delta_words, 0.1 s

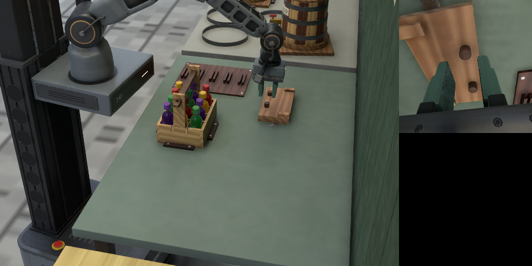R 213 914 1584, 0 100 0, -97 0 24, 31. Base. Camera 993, 0 56 83, 100 1 0

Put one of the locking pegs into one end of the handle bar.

R right 2 down 13 away 5 B500500500
